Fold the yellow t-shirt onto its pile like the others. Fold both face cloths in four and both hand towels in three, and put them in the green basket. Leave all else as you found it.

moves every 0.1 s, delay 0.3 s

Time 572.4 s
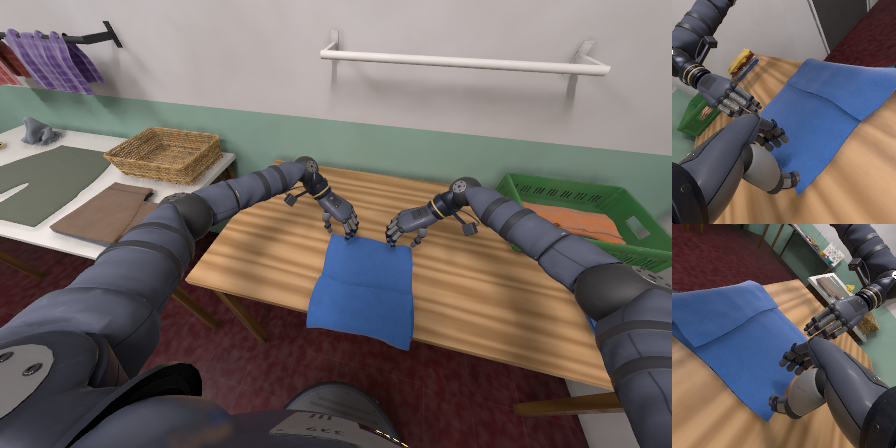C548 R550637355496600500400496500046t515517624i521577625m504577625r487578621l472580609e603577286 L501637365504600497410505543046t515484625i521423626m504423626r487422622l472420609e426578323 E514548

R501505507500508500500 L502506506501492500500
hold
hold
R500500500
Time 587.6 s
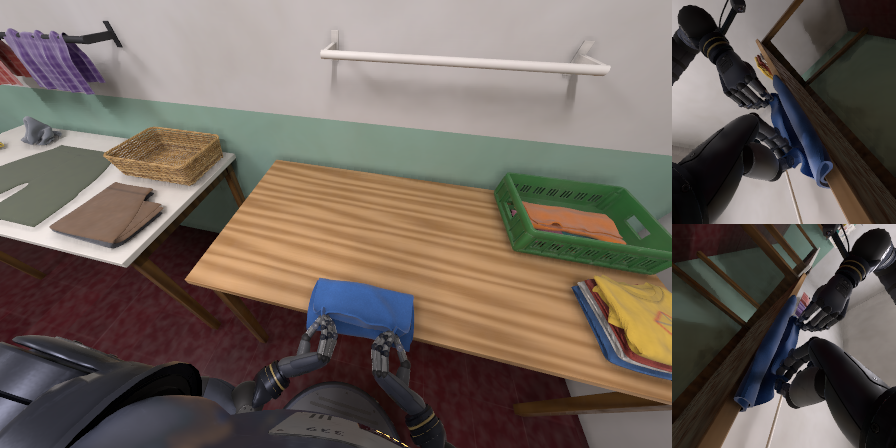C548 R533645289519490598402500519003t516541622i521558624m504559625r488555622l472557609e614610212 L492645299525490596403499525001t516460624i521444626m504444626r488451622l473448610e387607259 E514548

hold
hold
hold
hold
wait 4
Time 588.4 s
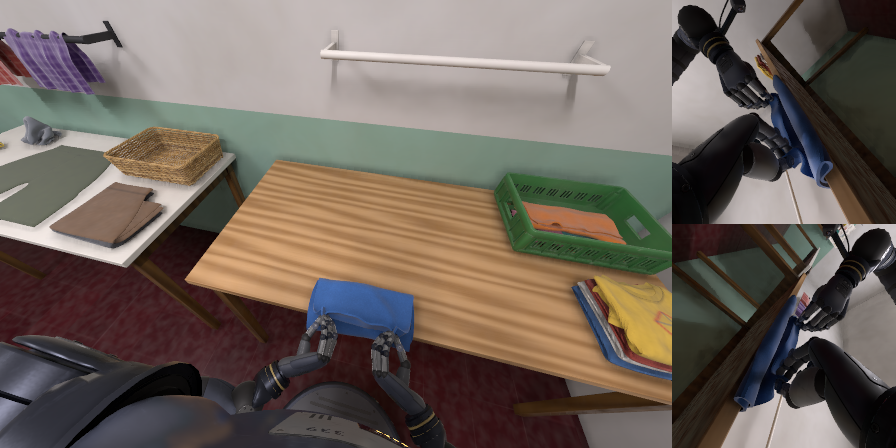C548 R533645289519490598402500519003t516541622i521558624m504559625r488555622l472557609e614610212 L492645299525490596403499525001t516460624i521444626m504444626r488451622l473448610e387607259 E514548

hold
hold
hold
hold
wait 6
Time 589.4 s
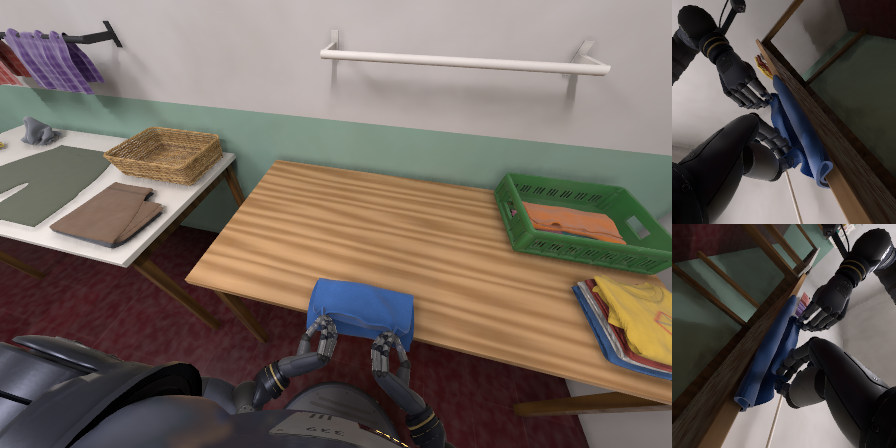C548 R533645289519490598402500519003t516541622i521558624m504559625r488555622l472557609e614610212 L492645299525490596403499525001t516460624i521444626m504444626r488451622l473448610e387607259 E514548

hold
hold
hold
hold
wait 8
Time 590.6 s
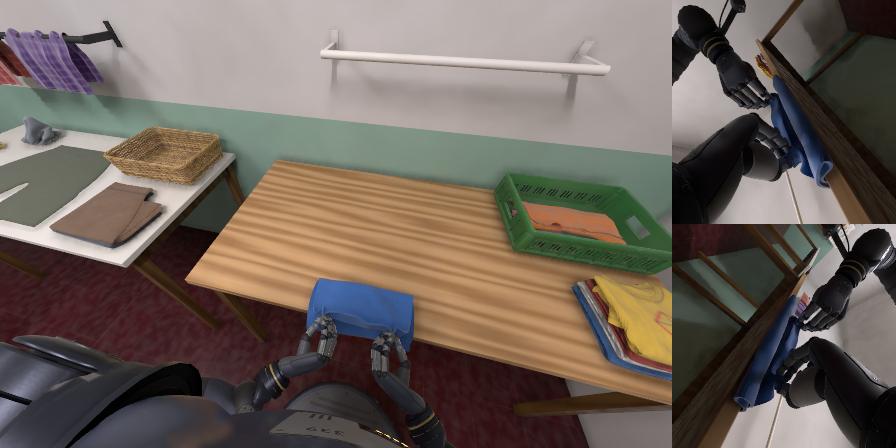C548 R533645289519490598402500519003t516541622i521558624m504559625r488555622l472557609e614610212 L492645299525490596403499525001t516460624i521444626m504444626r488451622l473448610e387607259 E514548

hold
hold
hold
hold
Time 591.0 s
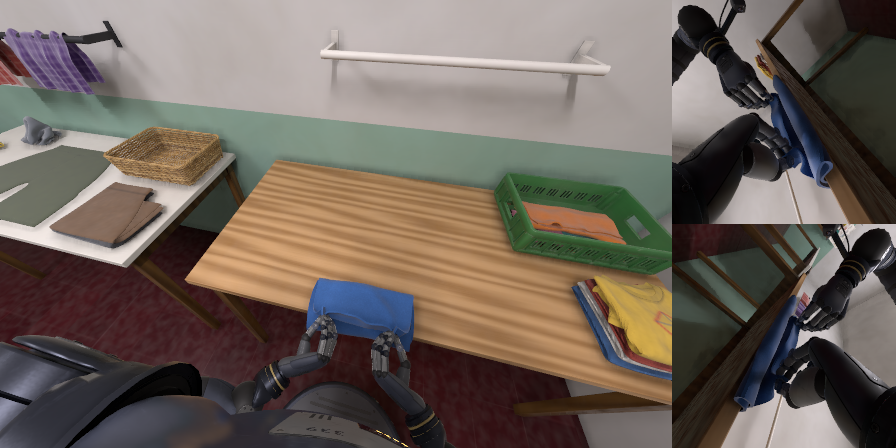C548 R533645289519490598402500519003t516541622i521558624m504559625r488555622l472557609e614610212 L492645299525490596403499525001t516460624i521444626m504444626r488451622l473448610e387607259 E514548

hold
hold
hold
hold
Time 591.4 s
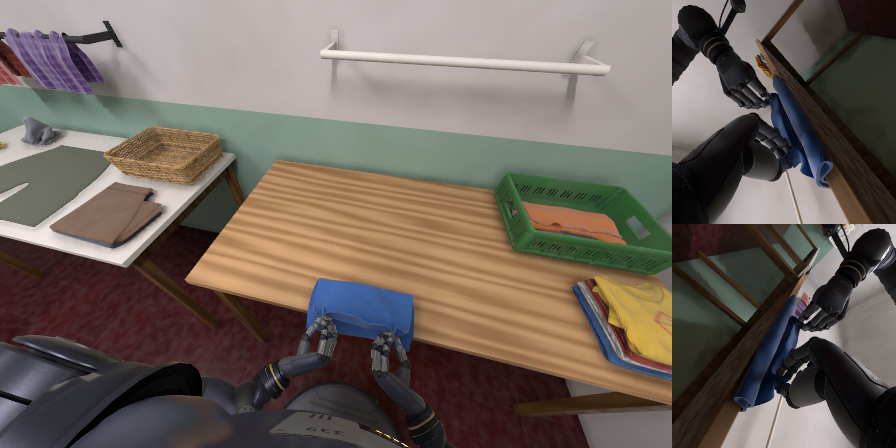C548 R533645289519490598402500519003t516541622i521558624m504559625r488555622l472557609e614610212 L492645299525490596403499525001t516460624i521444626m504444626r488451622l473448610e387607259 E514548

hold
hold
hold
hold
hold
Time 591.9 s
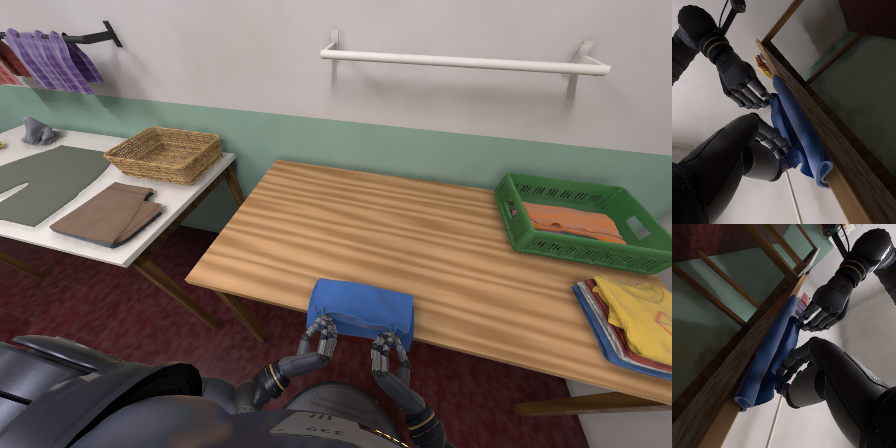C548 R533645289519490598402500519003t516541622i521558624m504559625r488555622l472557609e614610212 L492645299525490596403499525001t516460624i521444626m504444626r488451622l473448610e387607259 E514548

hold
hold
hold
hold
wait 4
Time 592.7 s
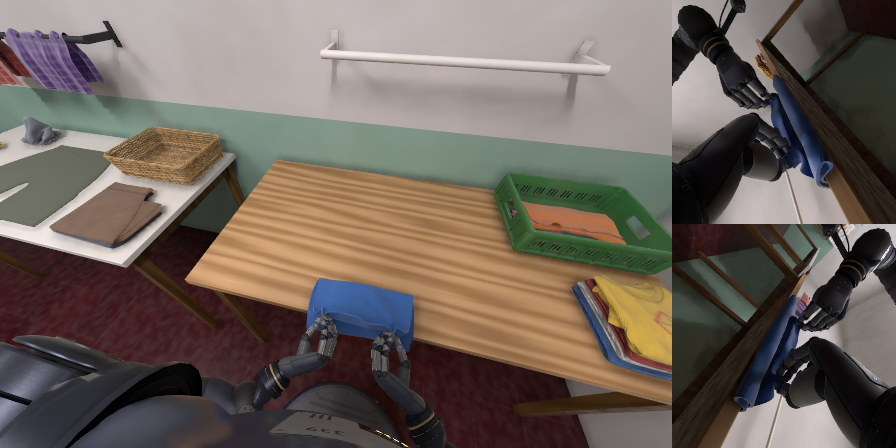C548 R533645289519490598402500519003t516541622i521558624m504559625r488555622l472557609e614610212 L492645299525490596403499525001t516460624i521444626m504444626r488451622l473448610e387607259 E514548

hold
hold
hold
hold
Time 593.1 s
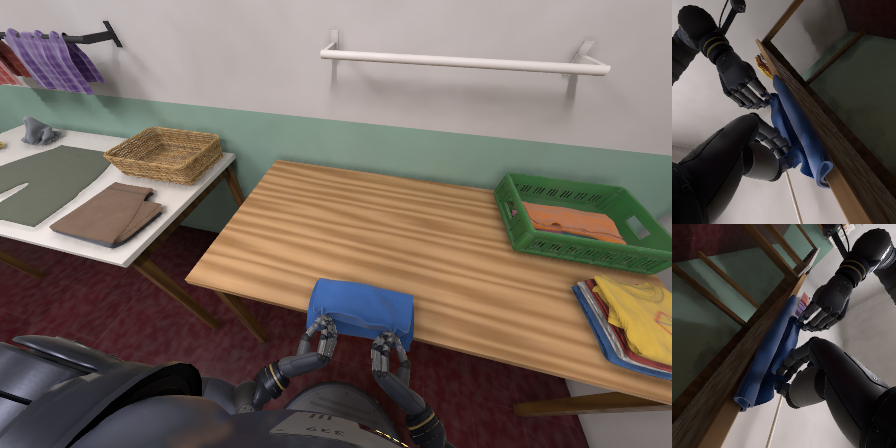C548 R533645289519490598402500519003t516541622i521558624m504559625r488555622l472557609e614610212 L492645299525490596403499525001t516460624i521444626m504444626r488451622l473448610e387607259 E514548

hold
hold
hold
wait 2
R502500499t501506498i499495499r500501500l500501500 L498500500t500487496i500509497m501504498r500499500l499499500
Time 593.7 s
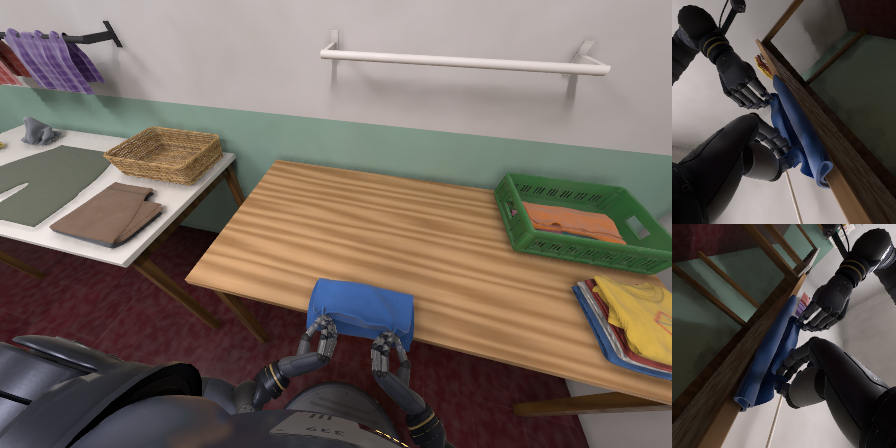C548 R533645289519490598402500519003t516541622i521558624m504559625r488555622l472557609e614610212 L492645299525490596403499525001t516460624i521444626m504444626r488451622l473448610e387607259 E514548

R504500499t500499500i500499500m500501500r500505500l500505500 L496500501t500494498i500504498m501501499r500495500l499496500
R505500499t500487502i500509501m500509501r500509500l500509500 L495500501t499509500i500492499m500491499r500484500l499485500
R505499499t499489503i500506501m500505501r500509500 L496500501t499505500i500498499m500497499r500492500l500492500
R504500499t499482502i500514500m500511500r500513500l500510500 L496500501t499514501i500490500m500490500r500492499l500489500
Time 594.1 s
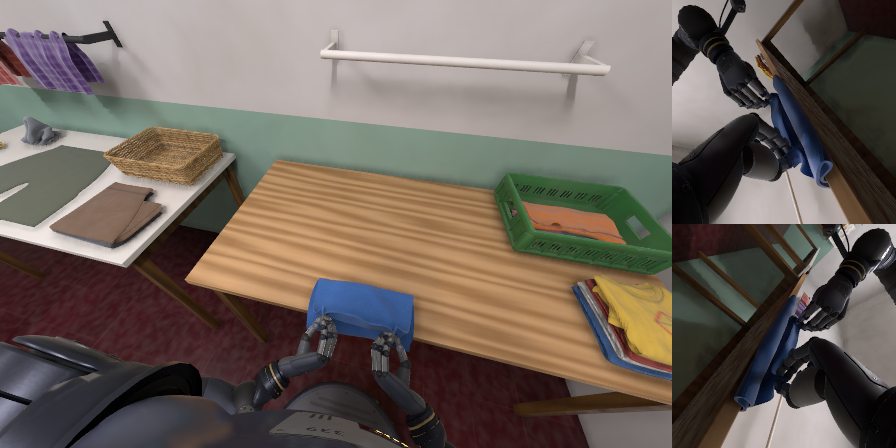C548 R534645289519490598402500519003t516540622i521558625m504559625r488555621l472558609e615609212 L491645299525490596403499525001t516460624i521444626m504444626r488450622l472448609e386606259 E514548

R503500499t500484501i500514500m500512500r500511500l500513500 L497500501t499518500i500484500m500485500r500485500l499485500
Ri500511500r500512500l500513500 Lt500517500i500484500m500484500l500484500
L499500500m500490500r500488500l501489499
Lt500504500r500494500l501495499
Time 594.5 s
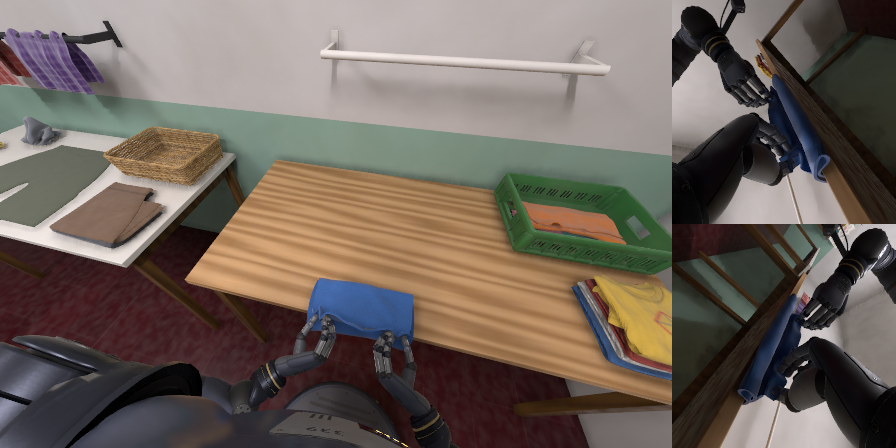C548 R536645289519490598402500519030t515525625i521570625m504569625r487569622l472569610e616608212 L489645299525490596403499525020t515470624i521436625m504435625r487438621l472435610e385605260 E514548

Lr500497500
hold
hold
hold
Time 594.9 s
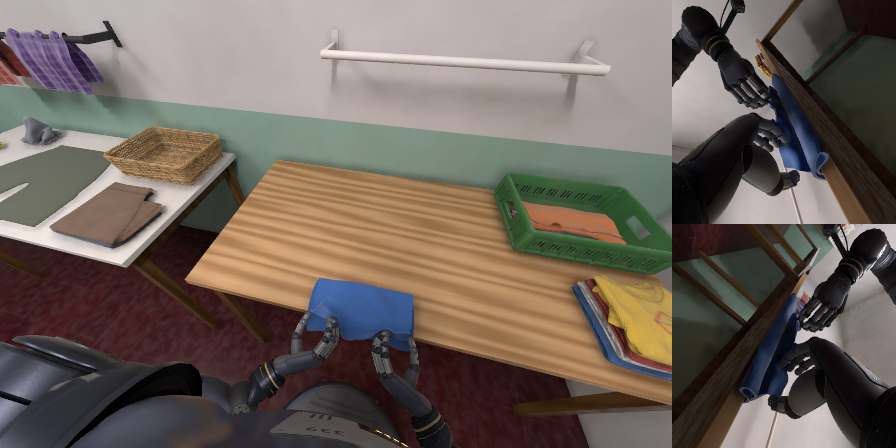C548 R536645289519490598402500519047t515516625i521577625m504577625r487578621l472580610e616608212 L489645299525490596403499525046t515484624i521423625m504422625r487422622l472420609e385605260 E514548

B499500500
B491500500
B478500500
B471500498
B475500497
B487500498
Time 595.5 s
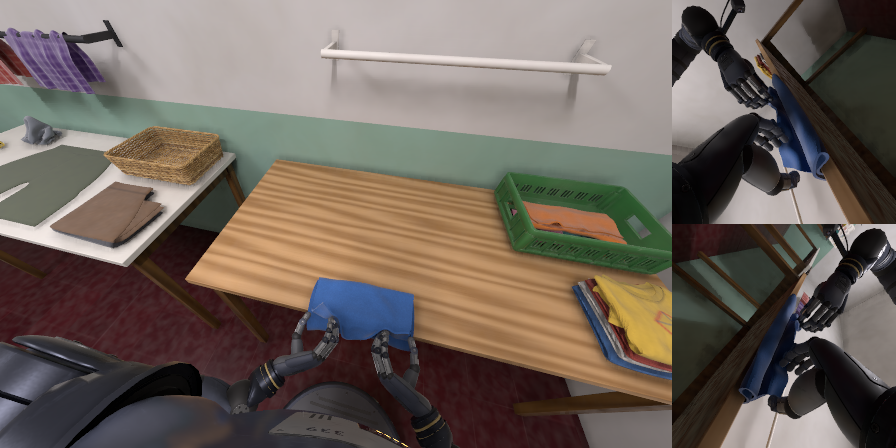C548 R536645288519490598402500519047t515516625i521577625m504577625r487578621l472580610e615608209 L489645299525490596403499525047t515484624i521422625m504422625r487422622l472420609e384605256 E514548

hold
hold
hold
hold
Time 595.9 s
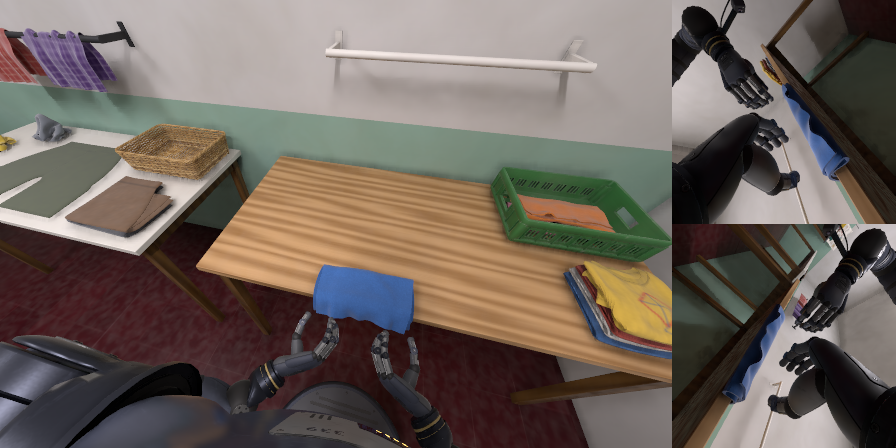C547 R536645289519489598402500519047t515516625i521578625m504577625r487578621l472580610e616608214 L489645300525490596403499525047t515484624i521422625m504422625r487422622l472420609e386605261 E514548

hold
hold
hold
hold
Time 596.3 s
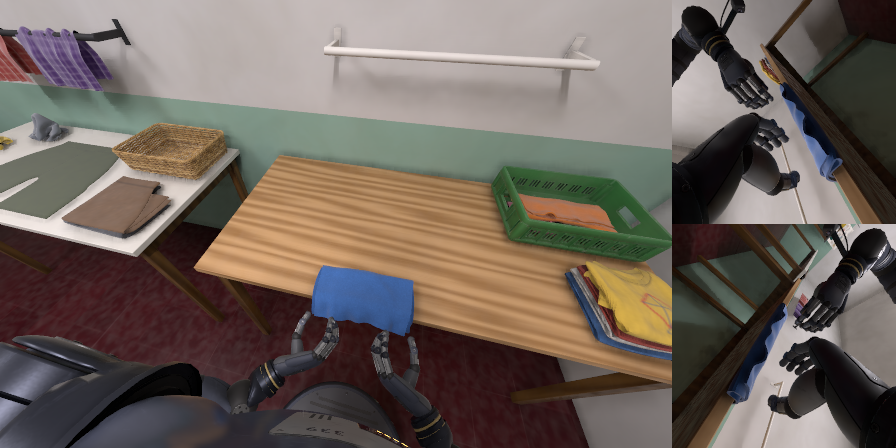C548 R536645289519490598402500519047t515516625i521578625m504577625r487578621l472580610e616608213 L489645300525490596403499525047t515484624i521422625m504422625r487422622l472420609e385605260 E514548

hold
hold
hold
hold
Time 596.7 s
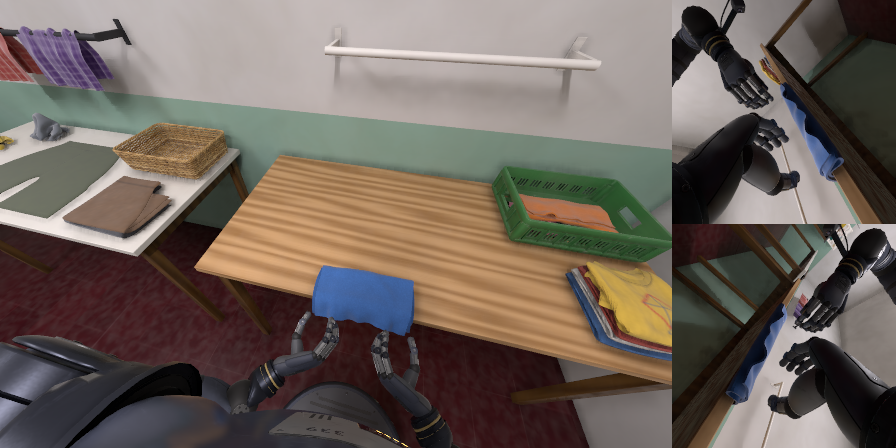C548 R536645289519490598402500519047t515516625i521578625m504577625r487578621l472580610e616608212 L489645299525490596403499525047t515484624i521422625m504422625r487422622l472420609e385605260 E514548

hold
R500500499500500504500t500499500i500501500m500501500r500501500l500501500 L500500499498500497500t500501500i500499500m500499500r500499500l500499500
R500501498500500508500t500498500i500503500m500503500r500503500l500503500 L500501499496500493500t500503500i500497500m500497500r500497500l500497500
R500501498500500511500 L500502498495500490500
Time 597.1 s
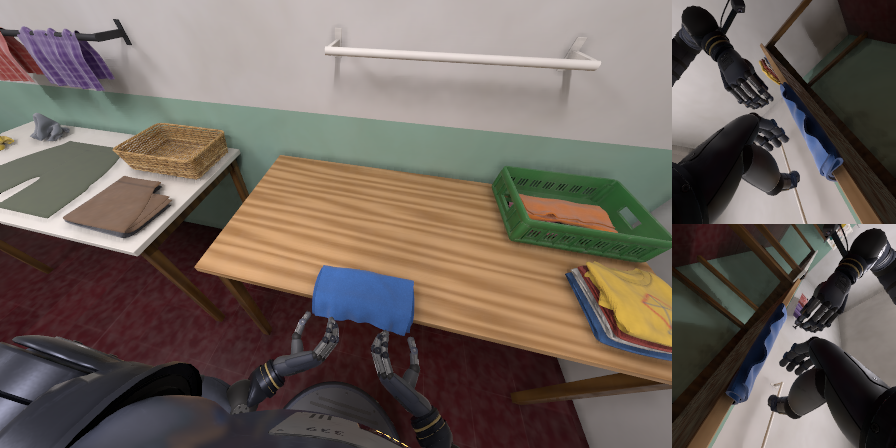C548 R536645289519490598402500519047t515516625i521578625m504577625r487578621l472580610e616608212 L489645299525490596403499525047t515484624i521422625m504422625r487422622l472420609e385605260 E514548

R500502498500500514500t500497500i500503500m500504500r500503500l500503500 L499502498493500487500t500504500i500496500m500496500r500496500l500497500
R500502498500501516500t500497500i500503500r500503500l500503500 L499502498492500486500
R501502498500501517500t500496500i500503500m500503500r500503500l500503500 L499502498493499486500t500503500i500497500m500497500r500497500l500497500
R501502498500500516500i500503500m500503500r500503500l500502500 L499503498493499486500i500498500m500498500r500498500
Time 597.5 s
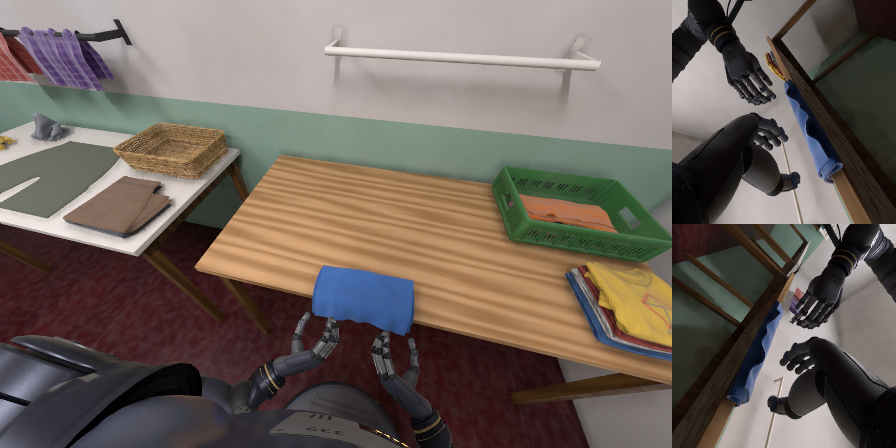C548 R536645288520493598403487519051t515514625i521580625m504580625r487581621l472583610e615609213 L489646299524493597404513525052t515487624i521420625m504420625r487419622l472417609e386606260 E514548

R501502499500500516500t500496500i500503500m500503500r500503500l500503500 L499502499492500485500t500503500i500497500m500497500r500497500l500496500
R500502499500500516500i500503500m500503500r500503500 L499502499492500485500t500503500i500497500l501498500
R500502499499500516500t500496500i500504500m500504500r500504500l501503499 L499502499492499486500t500504500i500497500m500497500r500497500l500497500
R500502499499501516500 L500502499492499486500i500497500m500497500r500497500l501500500
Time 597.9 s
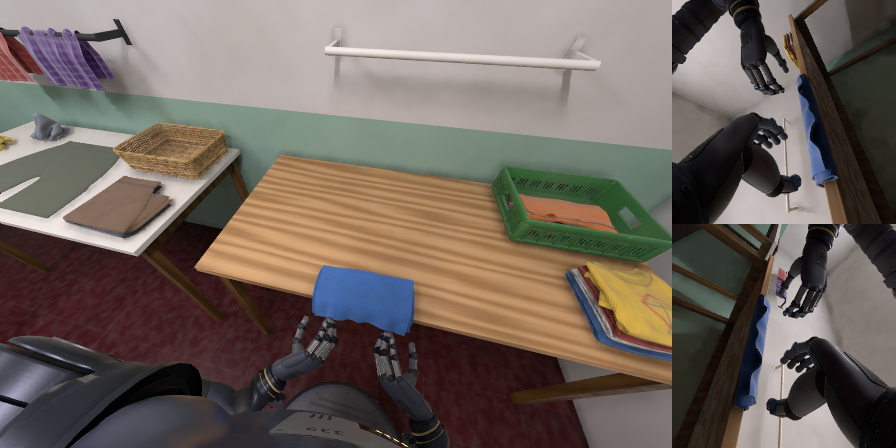C548 R537646287521499598409463519059t515510625i521584625m504584625r487584621l472587610e613611214 L488647298523499597409536522058t515490624i521416625m504416625r487416622l472413609e389609260 E514548

R501502499500501516500t500496500i500504500m500504500r500504500l500503499 L500503499493500486500t500503500i500497500m500496500r500496500l500498499
R501502500500500516500i500502500 L500502500493500486500t500503500i500497500l500498499
R501502500500500516500t500496500i500503500m500503500r500503500l499506498 L499502501492499486500t500504500i500497500m500497500r500497500l500496499
R501502500500501516500 L499503500492499486500i500497500m500497500
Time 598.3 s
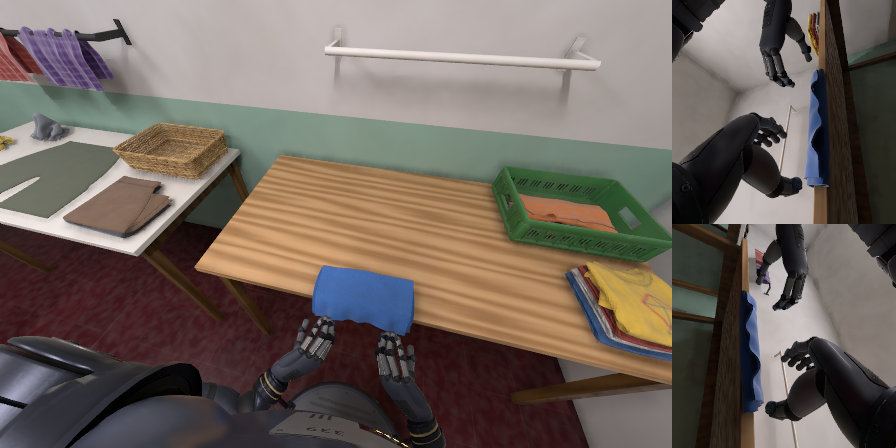C548 R537648287521506598421442521067t515506625i521588625m504588625r487589622l473588610e610614215 L488648298523506597420558515066t515494624i521412625m504413625r487412622l473411609e392612260 E514548

R501502500499501516500t500497500i500504500m500503500r500503500l500503499 L500503500492500486500t500504500i500496500m500496500r500497500l500497499
R501502500499500516500 L500502500493500486500r500497500
R501503500500500516500t500497500i500503500m500504500r500504500l500503499 L500502501493499486500t500504500i500497500m500497500r500496500l500497499
R502503501500501516500i500502500 L500503501492499486500
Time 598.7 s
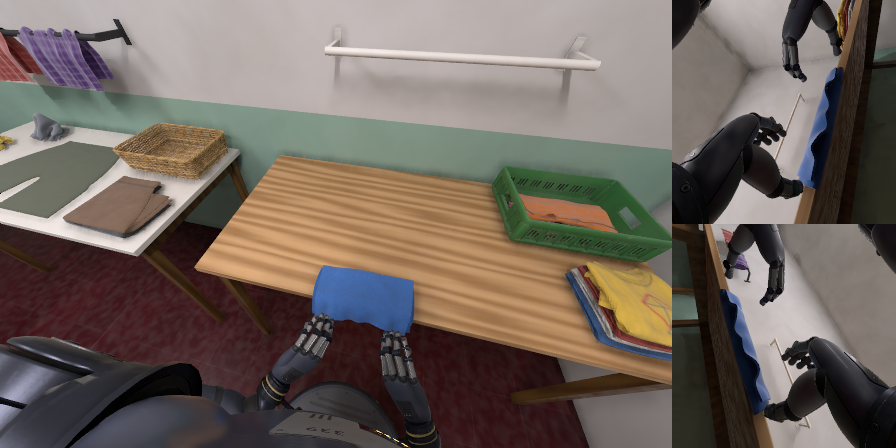C548 R537649287520511597438424521074t515502625i521591625m504591625r487592622l472594608e607616215 L488649298524512596435576507074t515498624i521409625m504409625r487409622l473407608e395614259 E514548

R502503501500501516500t500496500i500503500m500504500r500503500l500503499 L500503502492500486500t500503500i500497500m500497500r500497500l500497499
R501502502500501516500m500502500r500502500 L500502502492500486500
R502502502499500516500t500497500i500503500m500503500r500503500l500503499 L500503502492499486500t500503500i500496500m500496500r500496500l500497499
R502502502499500516500 L500502502492499486500
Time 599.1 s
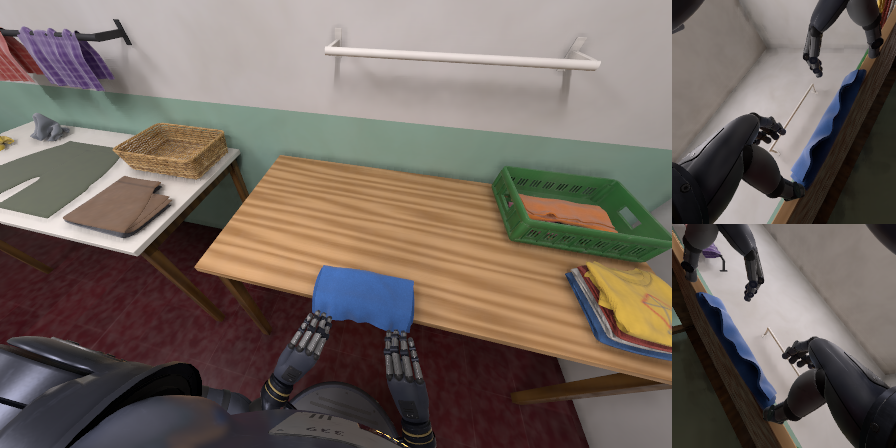C548 R538650287516517597459411522082t515499625i521595626m504595625r487596622l472596607e604619215 L488651298527517595454589497082t515502624i521405625m504405625r487404622l473404607e398617258 E514548

R502502502500501516500t500497500i500503500m500504500r500504500l500502499 L501501503493500486500t500503500i500497500m500496500r500496500l500498499
R502501502500501516500 L500502503493500486500m500498500
R502500503500501515500i500502500l500503499 L500501504493499487500m500498500
R502500506500500511500 L501501506494499491500
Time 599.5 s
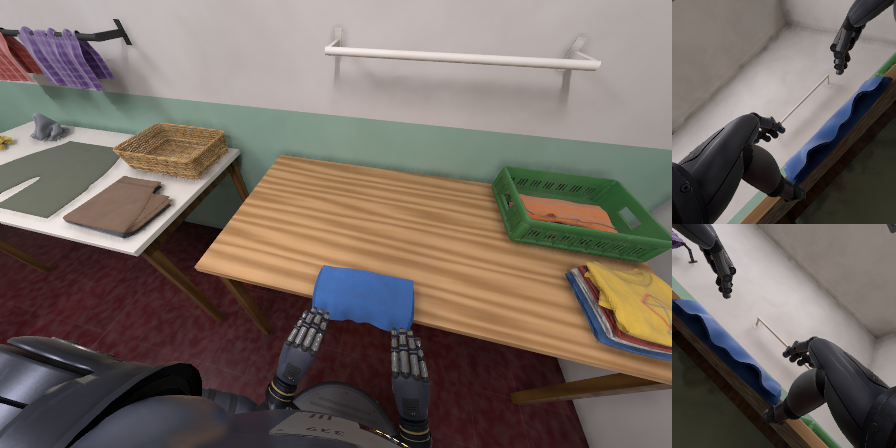C548 R538651288512522597483404523089t515495625i521599625m504599625r487599622l472598606e601620216 L488652299531522593474596486089t515505624i521401625m504401625r487400622l473402606e401619257 E514548

R503500509500500505500 L502501510497500495500
R504500515 L504500515l500499500
R504500519 L506500518
R503500520 L505500519
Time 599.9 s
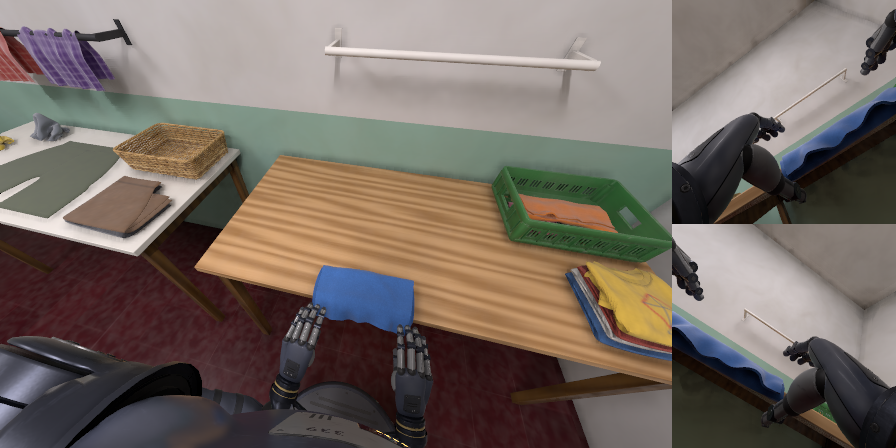C548 R539652290508524597501403524093t515493625i521601625m504601625r487602622l472601604e600621217 L488653301534524591491597478093t515507624i521399625m504399625r487398622l472400605e403621258 E514548

R503500518 L504500518
R504500517e502499512 L505500517
R503500516 L505500516
R502499512500500501500 L503500512
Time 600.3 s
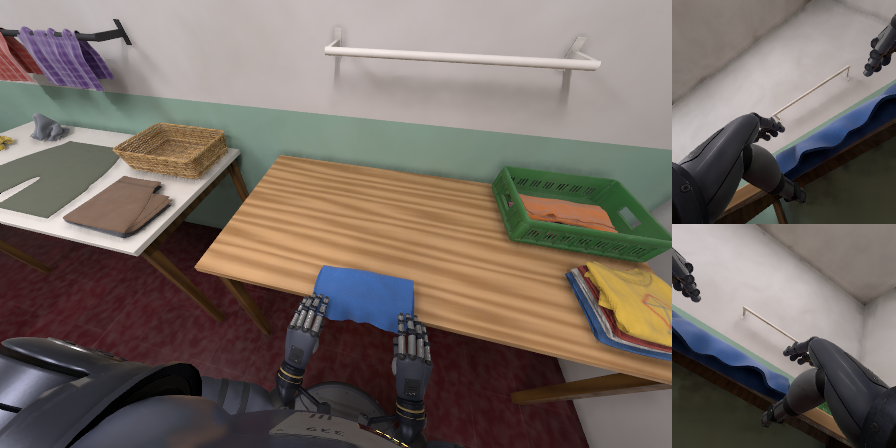C548 R541652298508524597502403524093t515493625i521601625m504601625r487602622l472601604e599622220 L490653309535524591491597477093t514507624i521399625m504399625r487398622l472399604e405621261 E514548

R502499507 L502500507
R501500503 L501500503
R501500501
hold
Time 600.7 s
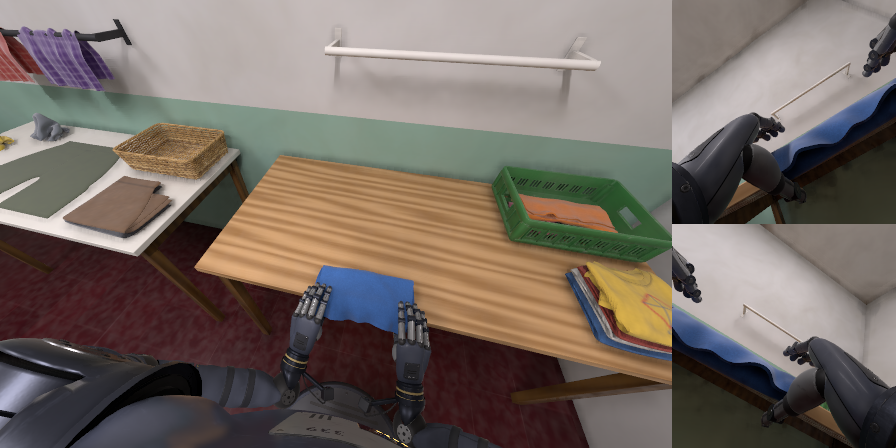C548 R542652304508524597502403524093t515493625i521601625m504601625r487602622l472601604e599622224 L492653315535524591491597477093t514507624i521399625m504399625r487398622l472399604e406621263 E514548

hold
Rt500502500i500497500m500497500r500497500 L500499499t501499500i500501500r500503500
R499500499t500503501m500499500r500495500l500496502 Lt501495501i499503500m500502500r500506500l500505502
Rt500502500m500497500r500497500l500501500 L499500498t500497500i500503500m500504500r500502500l500499500
Rm500499500r500496500l500497502 L499499498t500497500i500501500m500501500r500504500l500504502
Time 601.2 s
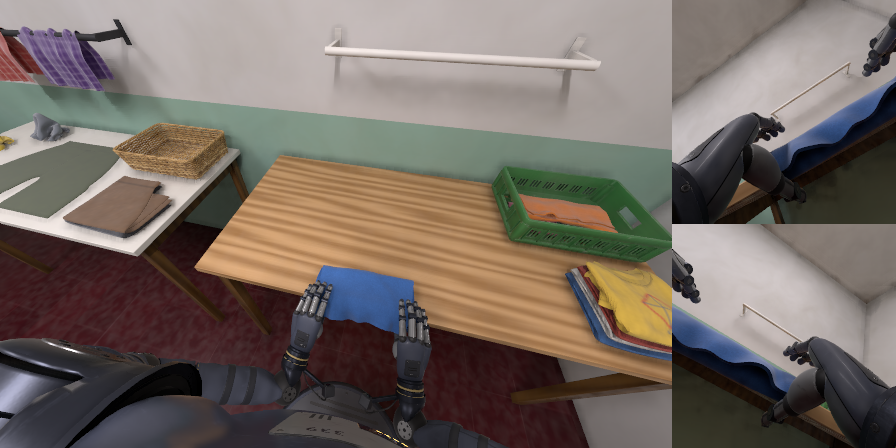C548 R542652305508524597502403524092t515493625i521600626m504601625r487601622l472601604e600622224 L492653316535524591491597477092t515507624i521400625m504399625r487399622l472399604e406621264 E514548

R500499499t500505501i500498501m500498500r500497500l500496502 Lt500493501i500503501m500502501r500503500l500503502
Rt500503500i500495500m500495500r500495500l500496502 L500499499t500496500i500504500m500505500r500504500l500502501
Ri500496500r500496500l500497501 L500499498m500505500r500504500l500502501
R499499499t500504499i500495499m500495500r500495500l500496502 Lt500499499i500505499m500504499r500504500l500505502
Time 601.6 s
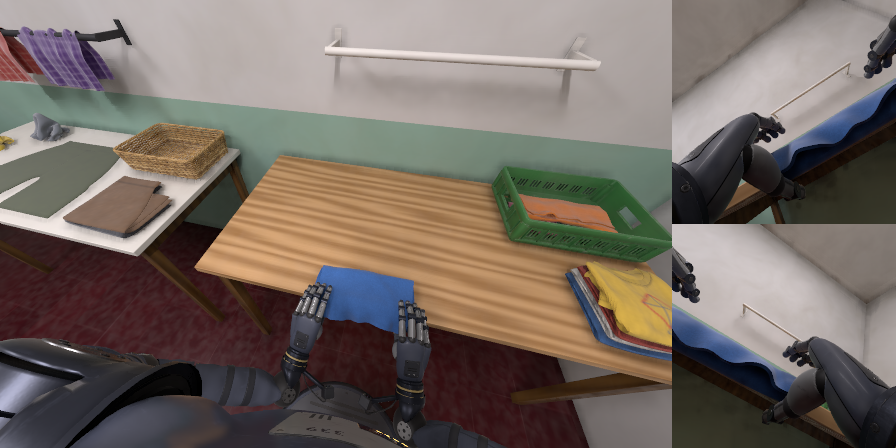C548 R542652304508524597502403524087t515497625i521598626m504598625r487595622l472598606e600622224 L492652315535524591491597477085t515502625i521403626m504401625r487405622l472403606e406621263 E514548

Rt500507499m500495500r500496500l500498501 L500499499t500498500m500505500r500504500
Rt500505500i500496500m500495500r500495500l500493502 L500499499t500496500i500504500m500505500r500504500l500504502
R500500499t500503500i500495500m500495500r500496500 L500499498t500496500i500506500m500505500r500504500l500504501
Rt500504500i500495500m500495500r500495500l500495501 Lm500505500r500504500l500505501
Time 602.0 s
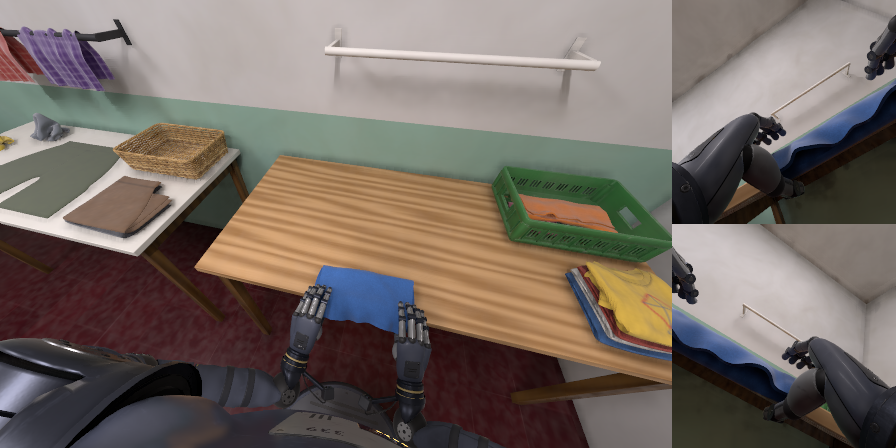C548 R542651304508524597502403524074t515503625i521591625m504592625r487590622l472593608e600622224 L492652315535524591491597477074t515498625i521409625m504407625r487409622l472408608e406621263 E514548

R500499499t500503500i500495500m500495500r500496500l500497500 L499499499t500497500i500505500m500505500r500505500l500503500
Rt500503500i500495500m500495500r500495500l500495500 L499499499t500496500i500505500m500505500r500505500l499499499
R499499499499500499500t500503500i500495500m500495500 L500499498i500505500m500505500r500505500l499497498
Rt500507500i500495500m500495500r500495500l500495500 Lt500493500i500505500m500505500r500505500l499501498
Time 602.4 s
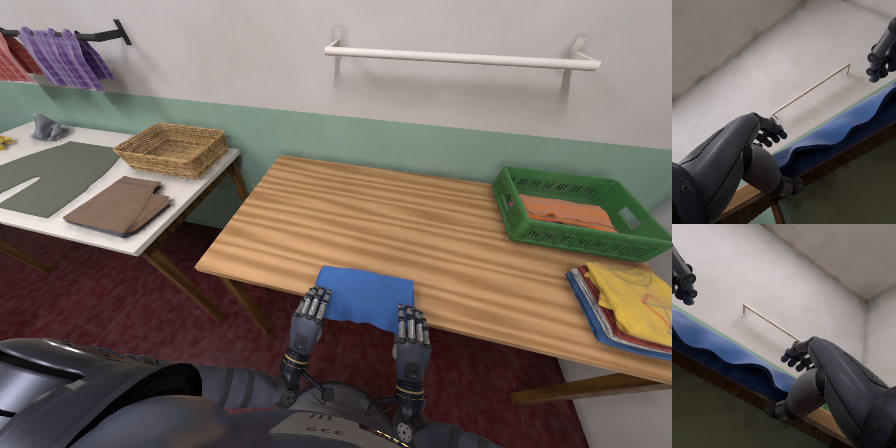C548 R542651304508524597502403524063t515507625i521586625m504585625r487584622l472586609e600622224 L492652314535524591491597477064t515494625i521415625m504414625r487415622l473417611e405621263 E514548

R500500499500500500500t500504500i500495500m500495500l500497500 L500499499t500496500i500504500m500505500r500504500l499503498
Rt500504500i500495500m500495500r500495500l500496500 L500499499t500493500i500505500m500505500r500505500l499499499
R500500499t500504500i500495500m500495500l500497500 L500499498t500496500i500504500m500505500l500490499
R499499499t500504500i500495500m500495500r500495500l500495500 L500499498500499500500t500496500i500505500m500505500r500505500
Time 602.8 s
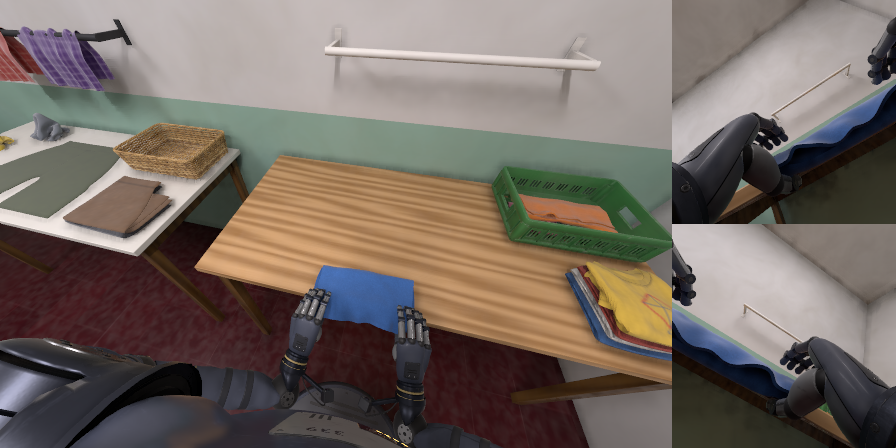C548 R542651303508524597502403524051t515513625i521579625m504579625r487579622l472580609e600621223 L492651314535524591491597477052t515488625i521422625m504420625r487421622l473420610e405621263 E514548

Rt500505500i500496500m500496500 Lt500496500m500505500l500495499
Rt500505500i500495500m500495500r500495500l500495500 L500499499t500495500i500505500m500505500r500505500
R500500499t500505500i500496500 Lt500495500m500504500
Rt500505500i500495500m500495500r500495500l500495500 L500499498t500495500i500505500m500505500r500505500
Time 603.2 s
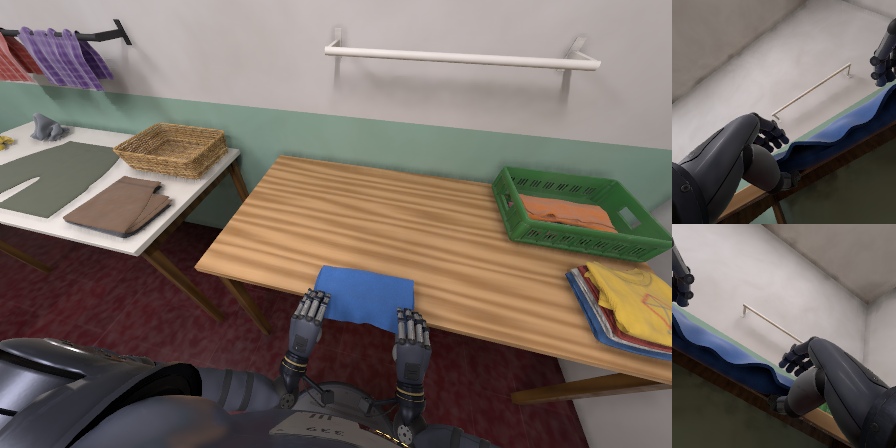C548 R541651303508524597502403524041t515517625i521573625m504573625r487573622l472575609e600621223 L492651313534524591492597477041t515483625i521427625m504427625r487426622l473410609e405621262 E514548

R500499499t500506500 L499499498t500495500
Rt500506500i500495500m500495500r500495500l500495500 Lt500495500i500505500m500505500r500505500
R500499499t500506500 L500500499t500495500
Rt500503499i500498500m500499500r500494500l500494500 L500499498t499495500i500505500m500505500r500505500
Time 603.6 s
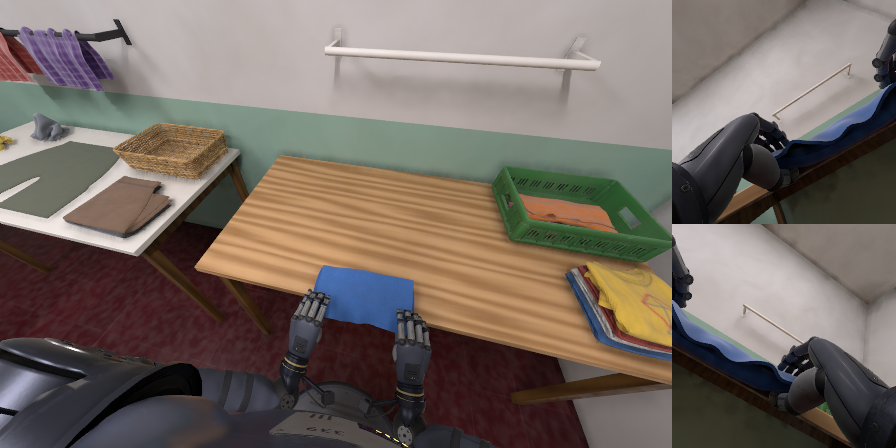C548 R541651303508524597502403524029t515523625i521567625m504567625r487568622l472570609e600621223 L492651312534524591491597477029t515477625i521433625m504432625r487432622l472411609e405621262 E514548

Rt500508498i500496499m500497499r500494500l500494500 Lt499494500
R499500499t501513496i500493498m500496498r500494500l500495500 L500499498t500494500i500506500m500505500r500506500
R499499499t501513497r500497500 Lt500493499m500504500
Rm500497499 L500499499i500503499m500502499r500506500
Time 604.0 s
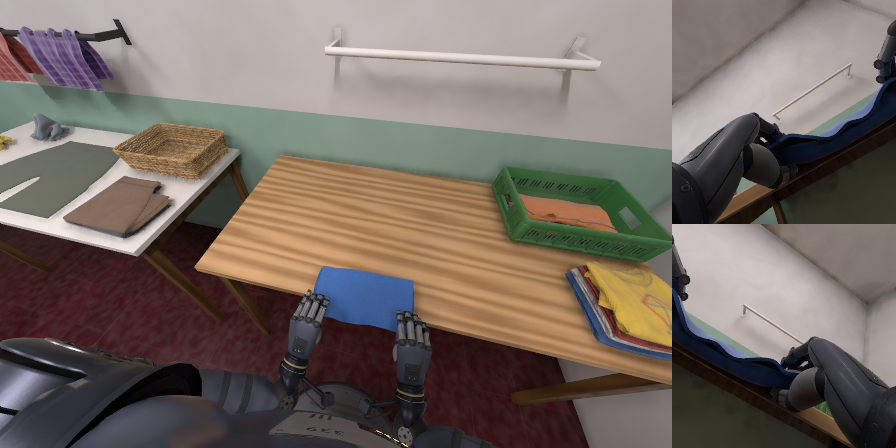C548 R541650302508524597502403524021t515529624i521564625m504564625r487562622l472563609e600621223 L491650312534524591492597477021t515473625i521437626m504437625r487437622l472411609e404621262 E514548

R500500499i499496499r500499500 Lt501489497i500505498m500503499r500506499
Rm500498500l500499500 Lt501485496i500507498m500503499l500499500
Rt501507498i500495499m500497500r500498500 Lt501485495i500508498m500503499
Ri500495499l500498500 Lr500501500
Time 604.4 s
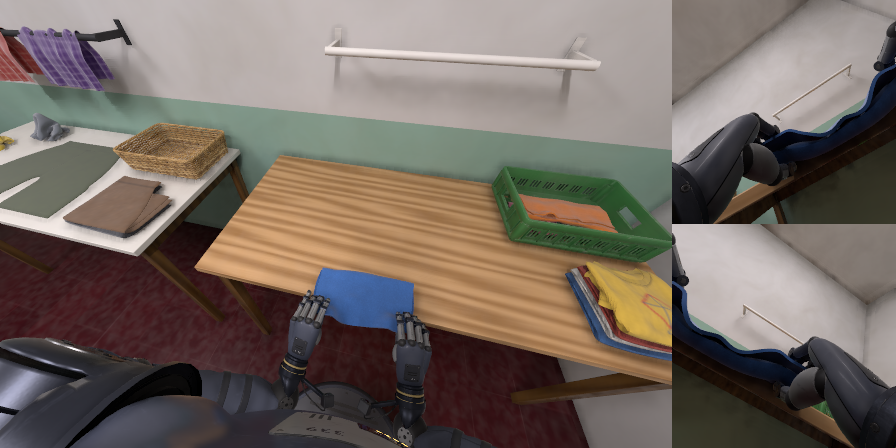C548 R541650302508524597502403524011t516536623i521561624m504562624r487559622l472561609e600621223 L492650311534524591492597477014t515469625i521440625m504440625r487444622l472411609e404621261 E514548

Rt501508498
Ri500495499r500498499 Lt501487496l501500500
Rm500497499l500499500
Rt501509497i500494498r500498500
Rr500498500l500499500
Rm500497499
hold
